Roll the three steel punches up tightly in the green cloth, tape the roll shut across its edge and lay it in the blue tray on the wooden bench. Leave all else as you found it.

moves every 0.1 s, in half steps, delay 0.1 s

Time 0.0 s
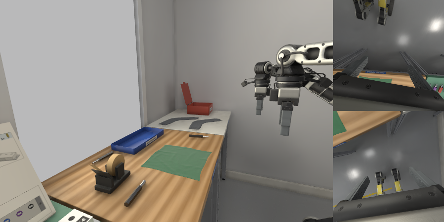C512 R616549458500600500553500585110e683507481 L589544374500600500447500415110e616496308

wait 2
L496500500502500501500
L490498501504498505500
L484498500508496507500
L478498502510494510500
L471496502516492513500
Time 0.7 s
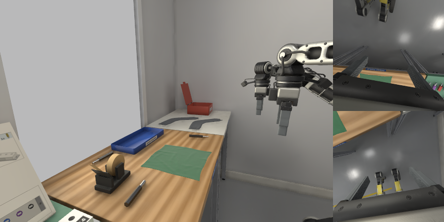C512 R616549458500600500553500585110e683507481 L587544375496600504448502414110e616496307

L464492503518492517500e511506476
L460490503522492519500e514506474
L453486502522492521500
L449480502526490523500
L444476501528490527500e511520463
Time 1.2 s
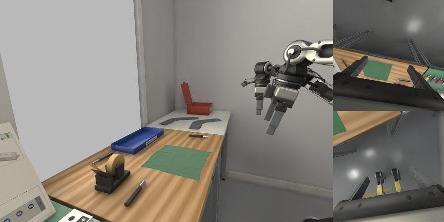C512 R616549458500600500553500585110e683507481 L576541375479595522454510412110e619499300

L443470500532490529500e515522460
L443464500535492531500e513526459
L443456500537494532500e512532458
L445450500540494536500e512536458
L448442499542496537500e512542458
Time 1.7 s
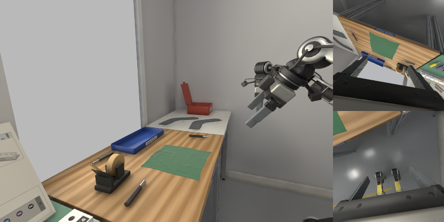C512 R616549458500600500553500585110e683507481 L562533376455578544456524413110e621506290

L456434501543500538500e508546461
L465428501545504539500e505550462
L477422501549508540500e504554463
L492416502549510543500e501558469
L507414504547514547500e499562472
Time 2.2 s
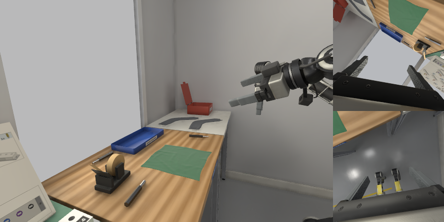C512 R616549458500600500553500585110e683507481 L551512376435528571441541430110e623518280

L521412503540520556500e493564480
L531420501523518570500e490562485
L532442499497508585500e491548491
L522470498472492596500e493532496
L506492497453478602500e496518498
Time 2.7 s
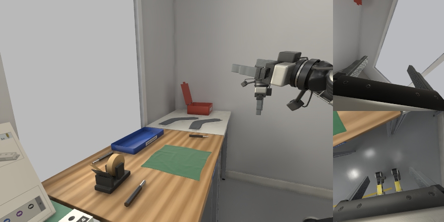C512 R616549458500600500553500585110e683507481 L557493376446476581416505446110e622533275

L496506495440468604500
L491512495437462607500
L492514498435460606500
L492518498433462605500
L494518499432462606500
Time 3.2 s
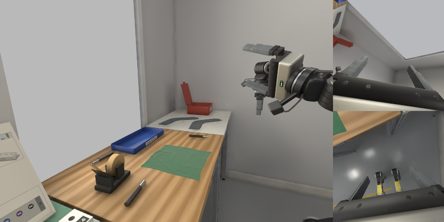C512 R616549458500600500553500585110e683507481 L557495375449470580468420450110e621537274

L498516499434466607500
L504510497442474601500
L509496496462488582500
L515486497483508552500
L520484502493520528500e476534510
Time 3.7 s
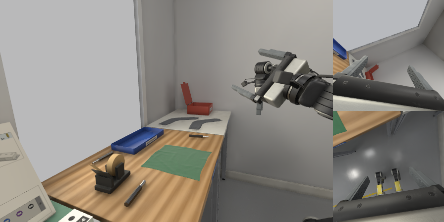C512 R616549458500600500553500585110e683507481 L558497375458467585563422500110e621540274

L525488509497524519500
L525494516494526515500e469530519
Re500496500 L525498521491526513500e470520522
L525504525486524513500e467514523
Re501500498 L528508532482524515500e466508529
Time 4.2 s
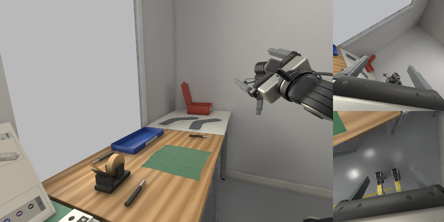C512 R616549458500600500553500585110e683506481 L563496378483468593573433490110e614548278

Re499500497 L524514536478522515500e466500529
L523520538475518516500e467496532
Re500500500 L522532547471518516500e468490533
L522548555465516517500e468484537
L521562562461516522500e465482542
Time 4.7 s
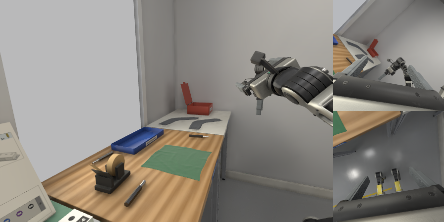C512 R616549458500600500553500585110e683506481 L570502389505490599581442490110e605548286

L520572563459516525500e466478545
L519576561458516527500e472468542
L515574552458514527500e474466543
L510568540458510527500e481464538
L505564528458508527500e484464537
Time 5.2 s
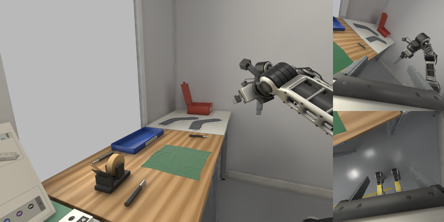C512 R616549458500600500553500585110e683506481 L575521405516531594592460497110e597541297

L500556521460508526500e488464534
L497550514461506524500e492462532
L493544508465502522500e494466527
L492536502468502521500e496472523
L489528496472502519500e500470521
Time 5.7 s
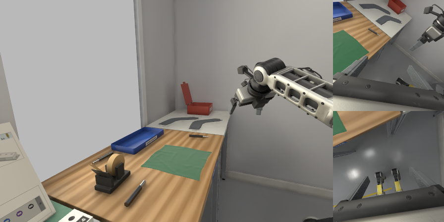C512 R616549458500600500553500585110e683506481 L574534409511562578598480502110e594532306

L487524495475500516500e502472517
L488518493480500516500e501476514
L491514495482500513500e500484512
L492510493486500508500e501486510
L493506496490498506500
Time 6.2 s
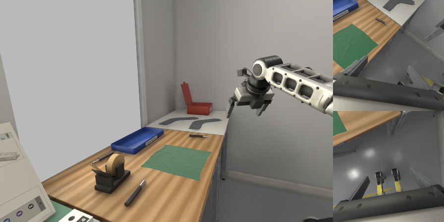C512 R616549458500600500553500585110e683506481 L571540407500579561600497504110e594525311

L495502497494498506500
L498502499
L500500500500500500500
L500500500
hold
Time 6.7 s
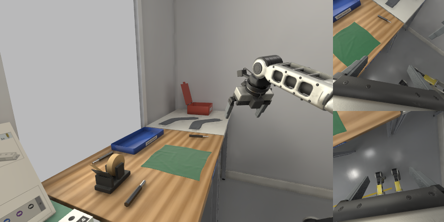C512 R616549458500600500553500585110e683506481 L570541407497581558600500505110e594524312

hold
B501500503
B504500512
B508500523
B511500533
R498500499 L499500497 B515501543
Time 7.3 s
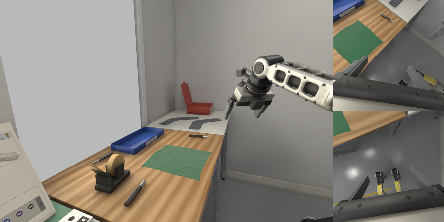C512 R610549455500600500549500587110e678506481 L567541402494581558600500510110e595524309

B518501552
B520501560
R498502499 B522501566
L501500498 B524502572
B526502577
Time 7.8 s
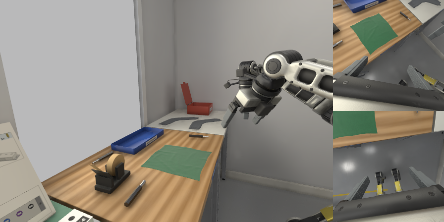C512 R589549441500600500532500595110e649506479 L557541381483581556596500528110e602524294

B527502580
R501498498 B527502580
B527502580
B527502579
R500500500 B526502576
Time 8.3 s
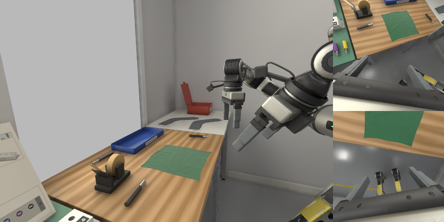C512 R560549408500600500500500600110e608506465 L549541340466581548582500558110e618524274

B524501570
L500500500 B521501564
B519501558
B517501550
R499500502 B514501540
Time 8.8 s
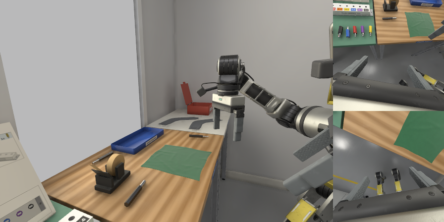C512 R546549381500600500477500597110e578506445 L551541312457581539567500575110e635524262

L499500502 B510500530
R501500503 B506500520
hold
R501500503 L498500504 B504500497
B509500486
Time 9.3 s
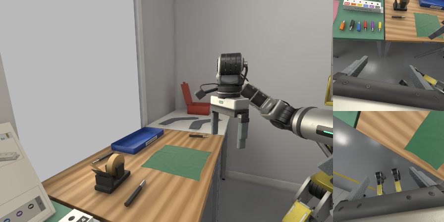C512 R543549368500600500468500595110e567507435 L554541300453581535559500581110e643524259

L497500501 B516500475
L497502501 B523499464
R499500502 B530499453
B536498444
B541498436
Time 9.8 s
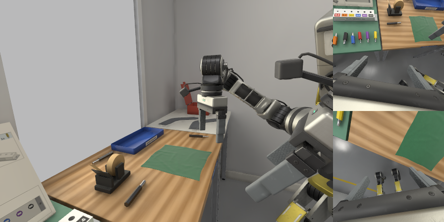C512 R533549378500600500478500598110e564506442 L537541309457581539567500574110e620524259

L499500502500502500500 B544497430
B547497425
R499500502 B549496423
B550496421
B550496421
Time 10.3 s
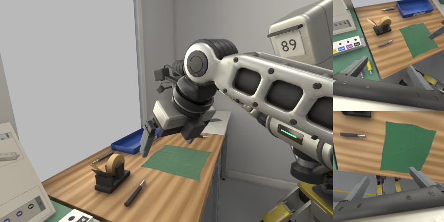C512 R510549410500600500507500600110e560507460 L494541343471581550586500551110e565524268

R502500501 B548497423
B546497428
B542497433
R500500500 B538498440
B532499449
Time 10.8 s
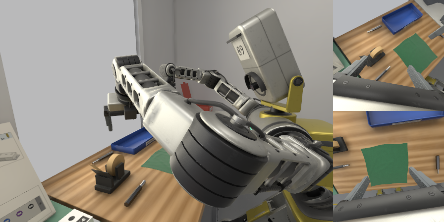C512 R499549444500600500534500594110e560507480 L465541384485581556597500525110e513524294

B526499458
B519499469
R501500498 L501498498 B513499480
B506500491
R499498497 L500498496500498500500
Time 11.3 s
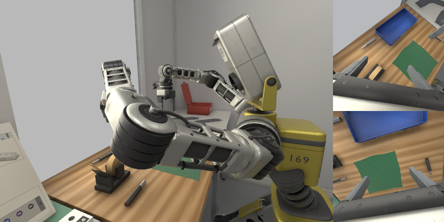C512 R497549461500600500545500589110e562507489 L456541405492581558599500513110e489524312

R499498497
hold
hold
hold
hold
R534518526500494500476 L471530520500500500479
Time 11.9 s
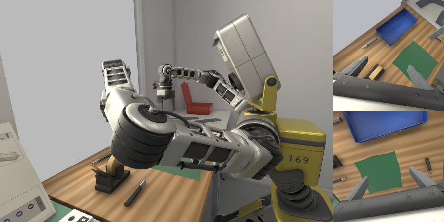C512 R497549460500600500545500589110e562507489 L457541405492581558599500514110e489524312

R565536552500490500460 L441558541500502500462
R580544567500490500470 L430574553
R580542562500490500475e582528559 L429570550500500500493
R579542560500488500500e583532553 L428570547
R578542561499488497500e584538546 L430570548502502501500
